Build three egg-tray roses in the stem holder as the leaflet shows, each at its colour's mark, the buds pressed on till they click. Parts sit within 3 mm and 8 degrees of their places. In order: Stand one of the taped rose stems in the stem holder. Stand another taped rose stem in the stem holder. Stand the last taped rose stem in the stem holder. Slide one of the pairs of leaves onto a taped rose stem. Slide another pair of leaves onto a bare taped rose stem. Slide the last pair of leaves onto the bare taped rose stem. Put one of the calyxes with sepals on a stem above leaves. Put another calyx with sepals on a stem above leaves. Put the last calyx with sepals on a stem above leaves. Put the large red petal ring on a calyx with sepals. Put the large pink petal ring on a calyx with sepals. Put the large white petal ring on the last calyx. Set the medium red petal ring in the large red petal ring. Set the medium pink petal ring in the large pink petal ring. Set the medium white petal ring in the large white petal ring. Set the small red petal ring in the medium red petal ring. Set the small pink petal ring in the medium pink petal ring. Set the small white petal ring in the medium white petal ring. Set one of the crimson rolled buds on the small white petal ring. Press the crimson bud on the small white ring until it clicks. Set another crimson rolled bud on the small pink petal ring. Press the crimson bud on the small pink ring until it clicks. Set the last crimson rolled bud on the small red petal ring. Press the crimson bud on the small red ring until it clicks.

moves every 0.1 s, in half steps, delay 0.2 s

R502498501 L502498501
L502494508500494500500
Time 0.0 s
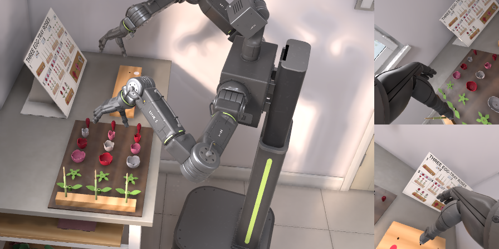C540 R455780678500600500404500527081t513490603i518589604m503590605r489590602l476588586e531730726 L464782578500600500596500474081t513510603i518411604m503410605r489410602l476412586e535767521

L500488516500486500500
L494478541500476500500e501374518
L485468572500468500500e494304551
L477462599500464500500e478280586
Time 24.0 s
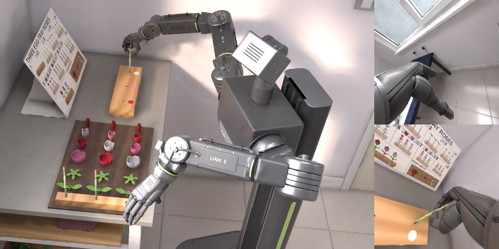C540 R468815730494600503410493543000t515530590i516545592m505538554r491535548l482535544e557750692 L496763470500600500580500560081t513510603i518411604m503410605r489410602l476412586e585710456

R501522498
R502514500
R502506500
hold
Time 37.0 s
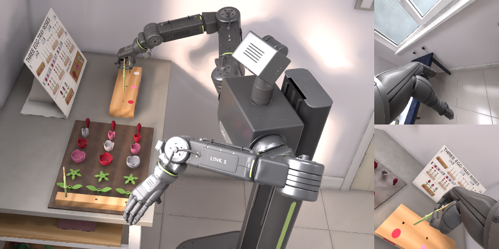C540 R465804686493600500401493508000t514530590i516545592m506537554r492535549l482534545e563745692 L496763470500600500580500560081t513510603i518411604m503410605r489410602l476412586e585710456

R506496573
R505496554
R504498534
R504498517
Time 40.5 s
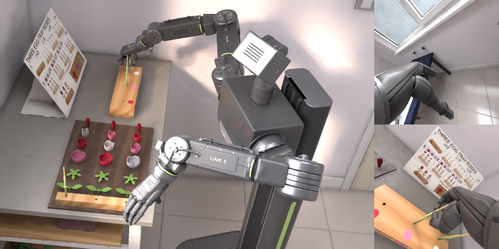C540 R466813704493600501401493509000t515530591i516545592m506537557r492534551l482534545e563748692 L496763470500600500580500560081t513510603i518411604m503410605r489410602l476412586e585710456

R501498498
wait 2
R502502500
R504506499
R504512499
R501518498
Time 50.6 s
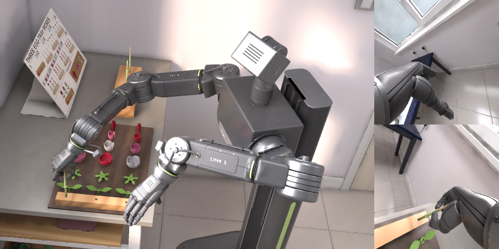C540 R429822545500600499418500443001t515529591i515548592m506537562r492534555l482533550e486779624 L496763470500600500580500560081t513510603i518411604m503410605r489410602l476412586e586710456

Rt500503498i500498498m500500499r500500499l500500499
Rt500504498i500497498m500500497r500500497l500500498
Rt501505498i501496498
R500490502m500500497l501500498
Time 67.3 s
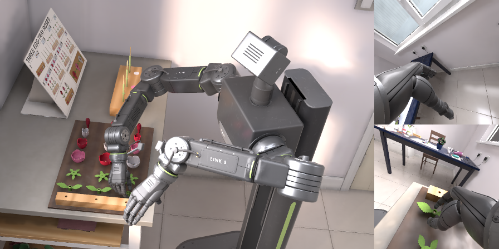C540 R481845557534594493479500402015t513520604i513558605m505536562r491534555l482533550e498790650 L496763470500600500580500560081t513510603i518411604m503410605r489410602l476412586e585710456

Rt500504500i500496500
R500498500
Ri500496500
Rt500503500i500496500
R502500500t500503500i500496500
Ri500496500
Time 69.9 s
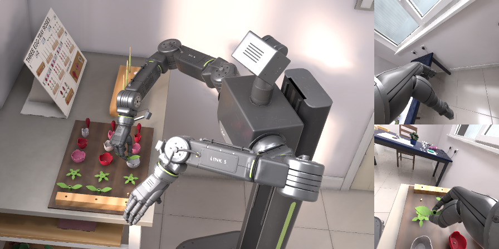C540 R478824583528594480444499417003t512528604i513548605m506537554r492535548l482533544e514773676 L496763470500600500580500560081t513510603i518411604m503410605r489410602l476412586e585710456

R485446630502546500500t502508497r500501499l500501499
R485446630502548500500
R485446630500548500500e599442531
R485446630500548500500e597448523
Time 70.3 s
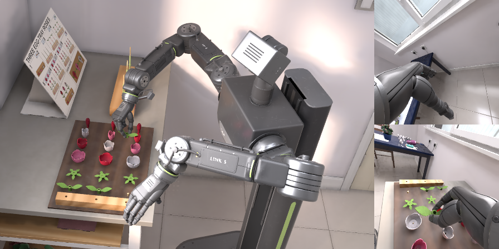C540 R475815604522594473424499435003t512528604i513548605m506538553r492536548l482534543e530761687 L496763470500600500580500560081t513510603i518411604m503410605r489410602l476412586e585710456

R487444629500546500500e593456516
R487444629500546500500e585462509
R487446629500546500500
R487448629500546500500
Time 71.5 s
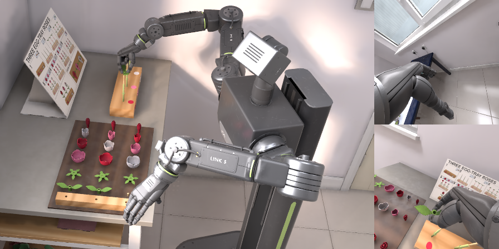C540 R467793668496594465400500510003t513528604i513548605m506538553r492536547l482535543e565743691 L496763470500600500580500560081t513510603i518411604m503410605r489410602l476412586e585710456

hold
hold
R502498500
hold
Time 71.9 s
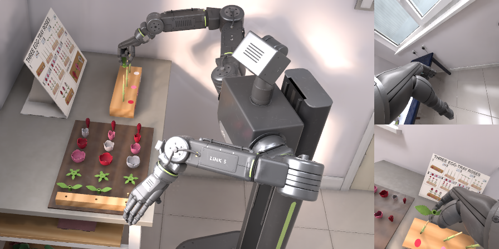C540 R466792678493594466402500521003t513528604i513548605m506538553r492536547l482535543e566743691 L496763470500600500580500560081t513510603i518411604m503410605r489410602l476412586e585710456

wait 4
R503498497
hold
hold
hold
R504504499500508500500
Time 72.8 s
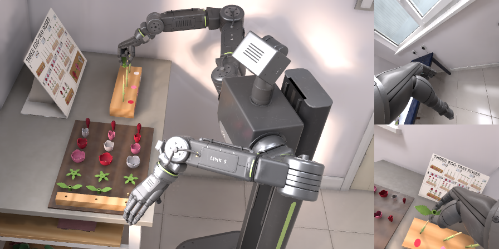C540 R466792678493594466402500521003t513528604i513548605m506538553r492536547l482535543e566743691 L496763470500600500580500560081t513510603i518411604m503410605r489410602l476412586e585710456

R504510499500516500500
R503514497500522500500e503488497
R503516497500522500500e499484496
R501516496500522500500t500508498e497486497
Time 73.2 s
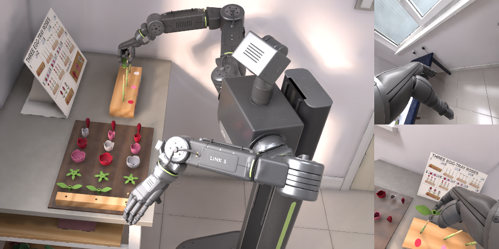C540 R466793678491594467403500526003t513528604i513548605m506538553r492536547l482535543e566742691 L496763470500600500580500560081t513510603i518411604m503410605r489410602l476412586e585710456

R501516498500522502500
R501516498500518502500
R503516497500512502500
R504520499500508500500
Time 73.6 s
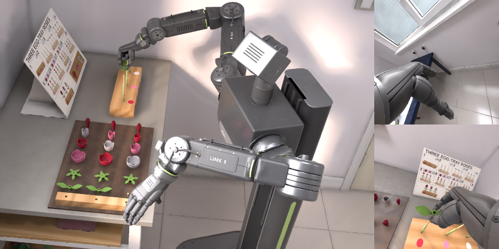C540 R465796677487594468408500538003t513527604i513548605m506538553r492536547l482535543e566739690 L496763470500600500580500560081t513510603i518411604m503410605r489410602l476412586e585710456

R504522499
R502526500
R502528500
R502534500
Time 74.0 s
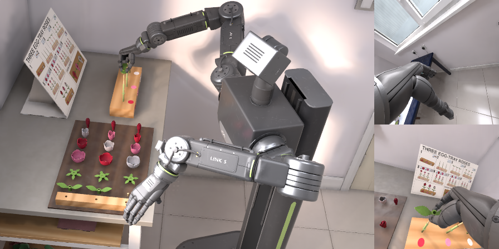C540 R466800677485594469409500542003t513527604i513548605m506538553r492536547l482535543e566738690 L496763470500600500580500560081t513510603i518411604m503410605r489410602l476412586e585710456

R502536500
R504538499
R504538499
R504532499
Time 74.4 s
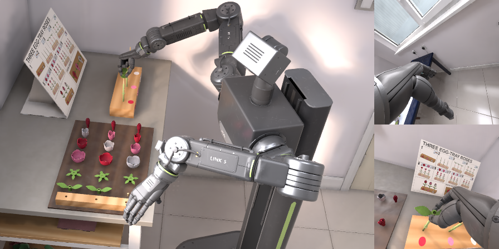C540 R465806677485594469409500542003t513527604i513548605m506538553r492536547l482535543e564739690 L496763470500600500580500560081t513510603i518411604m503410605r489410602l476412586e585710456

R502526500
R502516500
R502510500
hold
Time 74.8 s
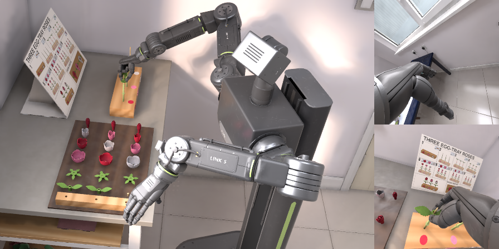C540 R466811677485594469409500542003t512527604i513548605m506538553r492536547l482535543e562740691 L496763470500600500580500560081t513510603i518411604m503410605r489410602l476412586e585710456

hold
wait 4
R500500502
R500502502t501509498i501492498
R502506501
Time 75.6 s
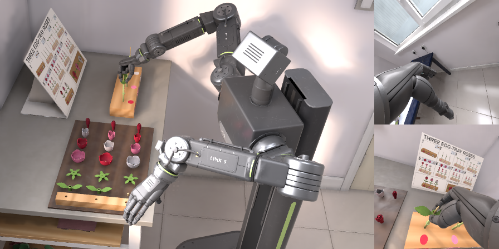C540 R466812677485594469409500542003t512527604i513548605m506538553r492536547l482535543e561741691 L496763470500600500580500560081t513510603i518411604m503410605r489410602l476412586e585710456

R502506500
R502506500
R502504500
hold
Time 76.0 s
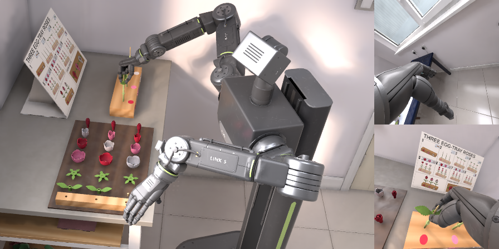C540 R465813677485594469409500542003t513528604i513549606m506538553r492536547l482535543e561741691 L496763470500600500580500560081t513510603i518411604m503410605r489410602l476412586e585710456

hold
hold
R502506500
R502516500
R502526500
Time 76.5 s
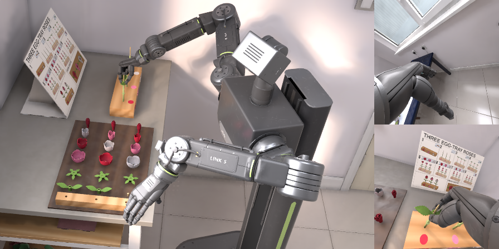C540 R465814678485594469409500542003t513528604i513549606m506538553r492536547l482535543e561741691 L496763470500600500580500560081t513510603i518411604m503410605r489410602l476412586e585710456

R502534500
R502538500
R502538500
R503532497
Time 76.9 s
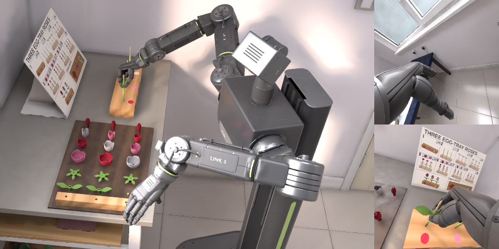C540 R465818678485594469409500542003t513528604i513549606m506538553r492536547l482535543e560743691 L496763470500600500580500560081t513510603i518411604m503410605r489410602l476412586e585710456

R504524499
R502514500
R502506500
hold
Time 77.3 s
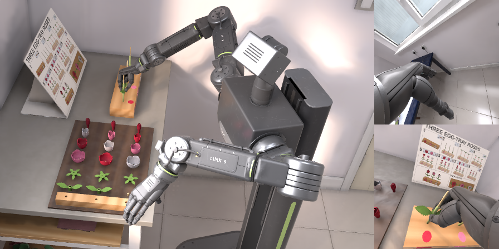C540 R466824677485594469409500542003t513528604i513549606m506538553r492536547l482535543e558745692 L496763470500600500580500560081t513510603i518411604m503410605r489410602l476412586e585710456

hold
Rt501506498i501493497
Rt500502499i500498499
Rt500499500i500501500
Rt500499500i500502500
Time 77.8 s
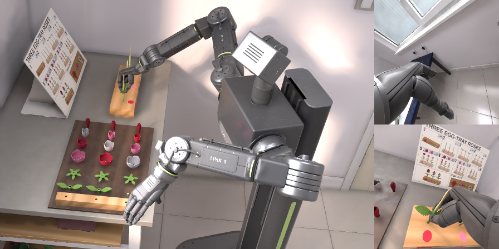C540 R465824677485594469409500542003t513528604i513549606m506538553r492536547l482535543e557746692 L496763470500600500580500560081t513510603i518411604m503410605r489410602l476412586e585710456

Rt500498500i500502500
Rt500498500i499502500
Rt500495500i499506500m500500501r500499501l500500501
Rt500494500i499508500m500501503r500500503l501498502
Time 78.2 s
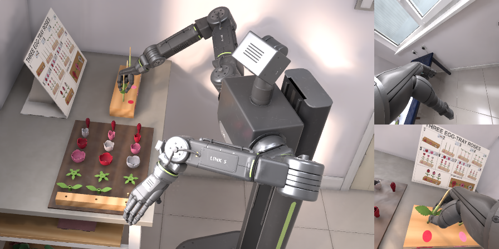C540 R465824677485594469409500542006t512526604i513551606m506538553r492536547l482535543e557746692 L496763470500600500580500560081t513510603i518411604m503410605r489410602l476412586e585710456

Rt500496500m500499506r500499503l500499504
Rm500497505r500499506l500499503
Ri500500499m500499505
Rm500499503r500499504l500500503
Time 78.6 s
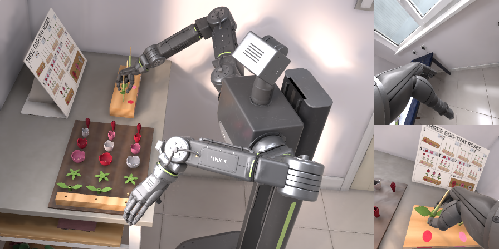C540 R465824677485594469409500542015t512521604i512558606m506538556r492536549l482533545e557746692 L496763470500600500580500560081t513510603i518411604m503410605r489410602l476412586e585710456

R502494500
R502478500m500500502
R502458500l501500502
R502436500
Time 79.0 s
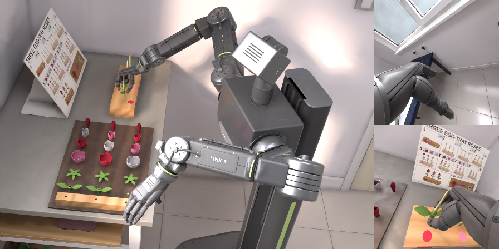C540 R465824677485594469409500542014t512520604i512558605m506536561r492534555l482533548e557746692 L496763470500600500580500560081t513510603i518411604m503410605r489410602l476412586e585710456

R504420499e525470494
R503410497e527472493
R502408500e532476494
R501414498
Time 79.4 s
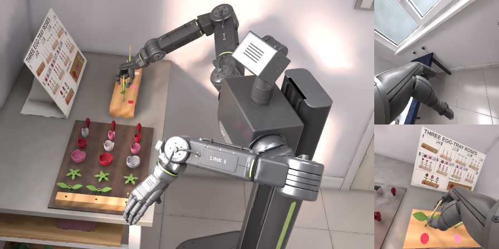C540 R465816678485594469409500542015t512520604i512559605m506536562r492534555l482533550e560742691 L496763470500600500580500560081t513510603i518411604m503410605r489410602l476412586e585710456

R501424498
R504448499
R504472499
hold
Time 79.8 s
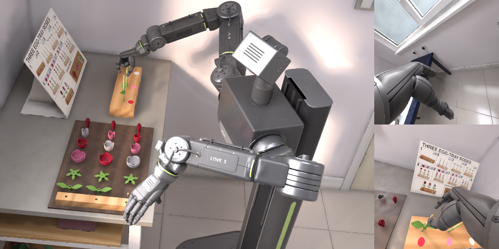C540 R465802678485594469409500543015t512520604i512559605m506536562r492534555l482533550e565738690 L496763470500600500580500560081t513510603i518411604m503410605r489410602l476412586e585710456

R502496500
hold
hold
R500498477500490500500
R498500453500480500500
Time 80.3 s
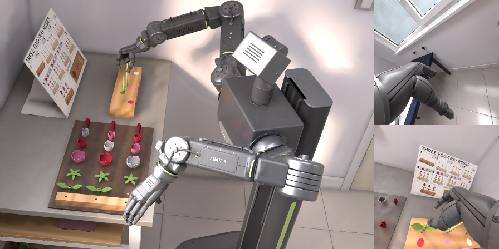C540 R465798677485594469409500542015t512520604i512559605m506536562r492534555l482533550e565737690 L496763470500600500580500560081t513510603i518411604m503410605r489410602l476412586e585710456

R495502423500468500500
R492506403500460500500
R491510391500454500500
R492514387498452500500
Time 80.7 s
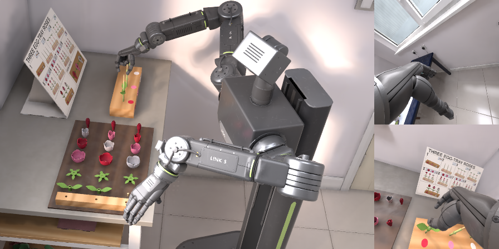C540 R465799672488594468406500534015t512520604i512559605m506536562r492534555l482533550e564738690 L496763470500600500580500560081t513510603i518411604m503410605r489410602l476412586e585710456

R494518386498452500500
R494522388498452500500
R494526388500452500500
R492530388500452500500
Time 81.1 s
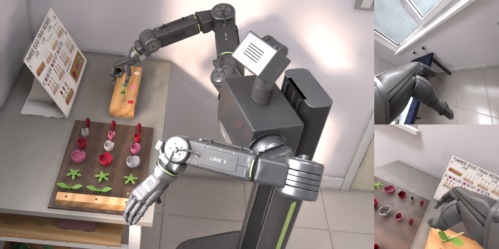C540 R463801653497594466400500508015t512520604i512559605m506536562r492534555l482533550e557742691 L496763470500600500580500560081t513510603i518411604m503410605r489410602l476412586e585710456

R492532388498452500500
R493532390498452500500
R493532390499452502500
R492532388500454502500
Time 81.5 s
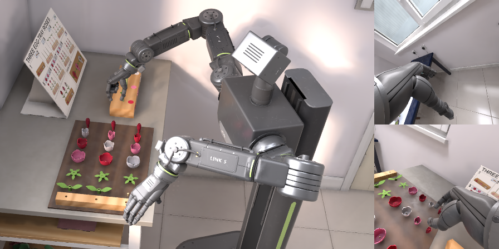C540 R462806635507594467402501481015t512520604i512559605m506536562r492534555l482533550e546750691 L496763470500600500580500560081t513510603i518411604m503410605r489410602l476412586e585710456

R492532388500454500500
R492532388500454500500
R492532388498452500500
R494532388498452500500
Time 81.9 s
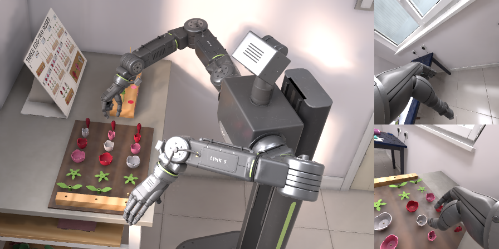C540 R460811617515594470410500455015t512520604i512559605m506536562r492534555l482533550e532760688 L496763470500600500580500560081t513510603i518411604m503410605r489410602l476412586e585710456

R494532388498452500500e415562435
R494532388500454502500e415556425
R494532388500454502500e420552419
R494532388500454502500e421550409
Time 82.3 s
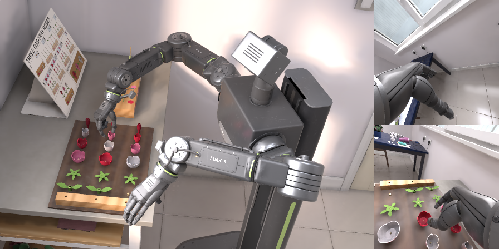C540 R459817599524594474426500433015t512520604i512559605m506536562r492534555l482533550e518771679 L496763470500600500580500560081t513510603i518411604m503410605r489410602l476412586e585710456

R494532388498452500500
R494532388498452500500
R494532388499454502500
R495530392500456502500
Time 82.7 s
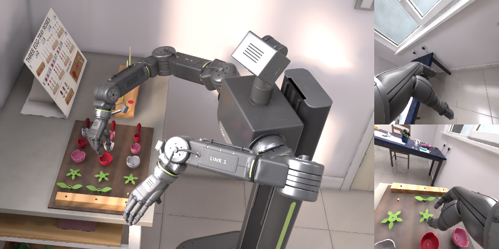C540 R457823581530594482447500415015t512520604i512559605m506536562r492534555l482533550e504779665 L496763470500600500580500560081t513510603i518411604m503410605r489410602l476412586e585710456

R495526406500462502500
R498520426500468502500
R499512455
hold
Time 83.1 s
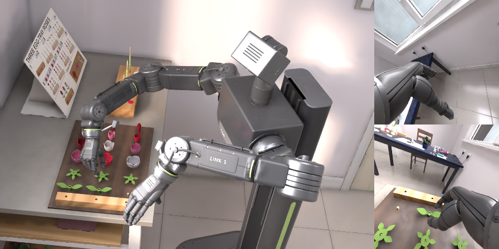C540 R456828563534594490470500404015t512520604i512559605m506536562r492534555l482533550e495786647 L496763470500600500580500560081t513510603i518411604m503410605r489410602l476412586e585710456

hold
hold
R502498501
hold
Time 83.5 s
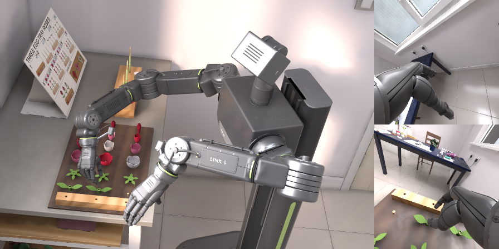C540 R455830557534594493478500402015t512520604i512559605m506536562r492534555l482533550e492787640 L496763470500600500580500560081t513510603i518411604m503410605r489410602l476412586e585710456

hold
hold
R501500504
hold
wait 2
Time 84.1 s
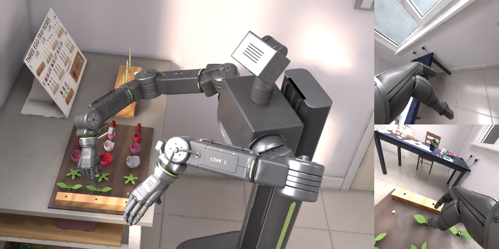C540 R455830558533594492478500402015t512520604i512559605m506536562r492534555l482533550e492787640 L496763470500600500580500560081t513510603i518411604m503410605r489410602l476412586e585710456

R502516501
R502532501
R503548503
R500552502
R500550502e503516489
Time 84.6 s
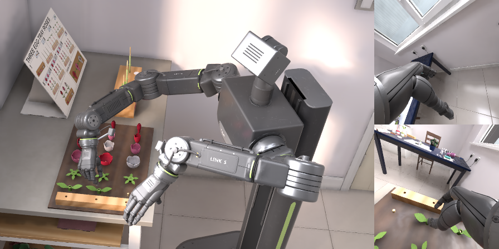C540 R455832558534594493478500402015t512520604i512559605m506536562r492534555l482533550e493788640 L496763470500600500580500560081t513510603i518411604m503410605r489410602l476412586e585710456

R502546501
R502538501
R502532501
hold
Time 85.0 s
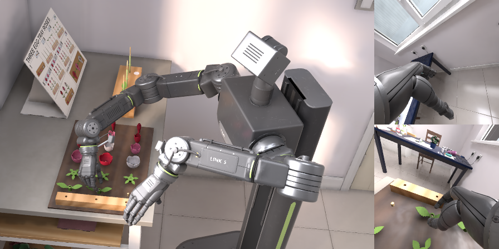C540 R455841558534594492478500402015t512520604i512559605m506536562r492534555l482533550e494791638 L496763470500600500580500560081t513510603i518411604m503410605r489410602l476412586e585710456

R502510501
hold
hold
hold
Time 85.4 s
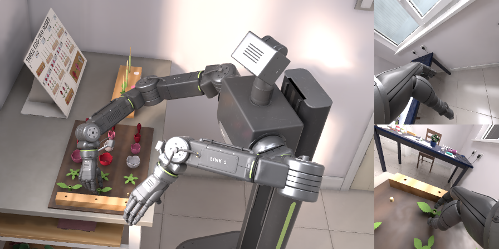C540 R455845558534594492478500402015t512520604i512559605m506536562r492534555l482533550e494793638 L496763470500600500580500560081t513510603i518411604m503410605r489410602l476412586e585710456

Rt500502500i500499500
R500498500t500504500i500497500
hold
Rt500504500i500497500
R502498500i500496500
Rt500503500
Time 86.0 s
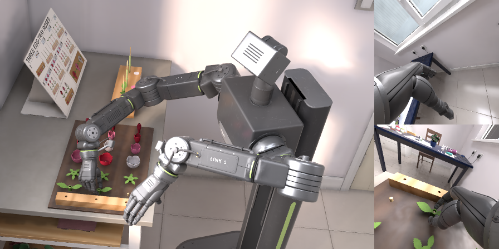C540 R455845558534594492478500402010t512524604i512556605m506536562r492534555l482533550e494793637 L496763470500600500580500560081t513510603i518411604m503410605r489410602l476412586e585710456

Rt500503500i500496500
Rt500503500i500496500
Rt500503500i500496500
Rt500504500
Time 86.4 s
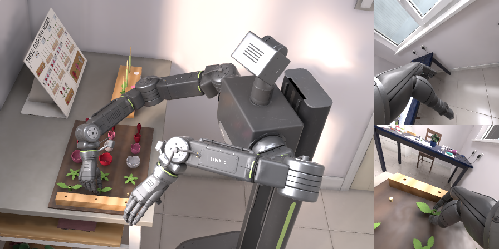C540 R455845558533594492478500402004t512527604i513552605m506536562r492534555l482533550e494793637 L496763470500600500580500560081t513510603i518411604m503410605r489410602l476412586e585710456

Rt501503499i501497499
Rt501507497i501493497m500500498r500500498l500500498
R502496501t501507497i501492497m500500497
R502484501t501508498i501492498r500500497
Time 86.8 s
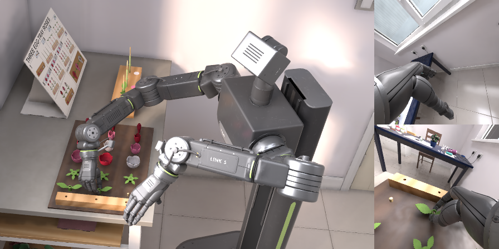C540 R455845558533594492478500402003t513528604i513551605m506536562r492534555l482533550e494793637 L496763470500600500580500560081t513510603i518411604m503410605r489410602l476412586e585710456

R502468501m500500497l500500498
R502454501500504500500r500500498
R502446508500508500500m500500497r500500498l501500498
R503442538500518500500
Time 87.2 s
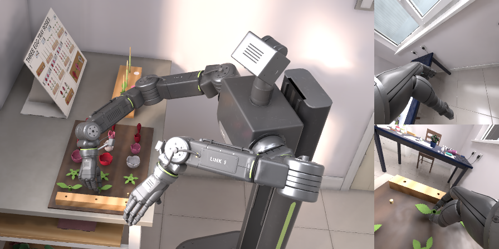C540 R455842558533594492478500402002t513529604i513550605m506536559r492534552l482533547e494792638 L496763470500600500580500560081t513510603i518411604m503410605r489410602l476412586e585710456

R506440571500526500500m500500497r499500498l500500498
R508440603500534500500
R510442621500536498500m500500497r500501498l500500498e551454619
R512442629500538498500e561446621
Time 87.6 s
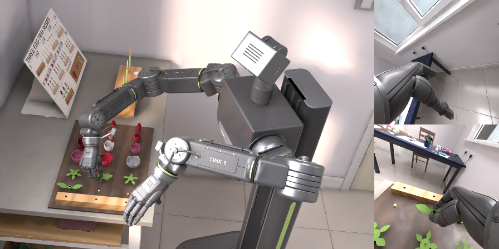C540 R456833564532594489468500405002t513529604i513550605m506536556r492534550l482533545e495788645 L496763470500600500580500560081t513510603i518411604m503410605r489410602l476412586e585710456

R512444631500538498500
R512444631500540498500m500501499r500501499l500501499
R511446631500540498500
R511444633500540498500
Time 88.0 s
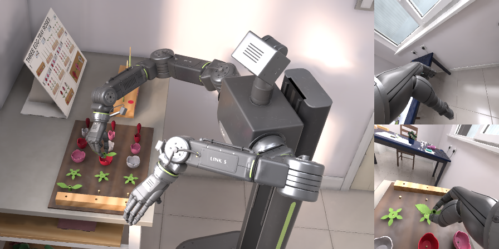C540 R457823585529594482448500415002t513529604i513550605m506536553r492535548l482533544e505780665 L496763470500600500580500560081t513510603i518411604m503410605r489410602l476412586e585710456

R511446633500540498500
R511444631500538500500r499501499l500501499
R512444631500538500500
R512444629500538500500
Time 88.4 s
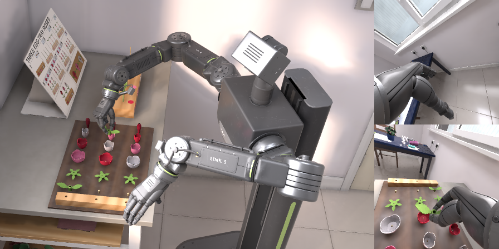C540 R459815606524594475430499429002t513529604i513550605m506537553r492535548l482534543e519770680 L496763470500600500580500560081t513510603i518411604m503410605r489410602l476412586e585710456

R512444631500540498500
R512444629501540498500
R512444629502540500500e585442520
R512446631502540500500e582454514
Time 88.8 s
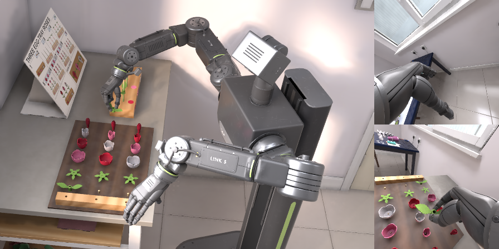C540 R461805628518594470416499446002t513529604i513550605m506537553r491536547l482535542e535757689 L496763470500600500580500560081t513510603i518411604m503410605r489410602l476412586e585710456

R512450631500540500500e579458509
R513456633500540500500e571464505
R513464635500540500500
R514472637500540500500
